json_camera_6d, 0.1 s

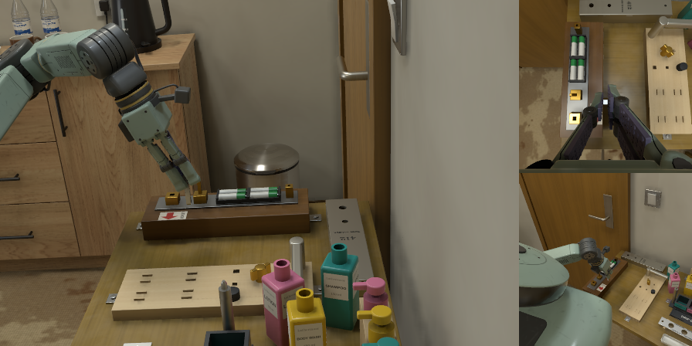R -127 5 1183, 48 81 34, -4 41 -91, 7. Base. Camera 610, -8 -91 -41
{"arm": {"position": [-0.127, 0.005, 1.183], "rotation": [0.877, -0.422, -0.229, -0.041, 0.409, -0.912], "gripper": 0.007}, "base": [0.000, 0.000, 0.000]}

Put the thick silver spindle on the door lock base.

{"arm": {"position": [-0.153, -0.011, 1.225], "rotation": [0.879, -0.418, -0.227, -0.039, 0.412, -0.910], "gripper": 0.000}, "base": [0.000, 0.000, 0.000]}
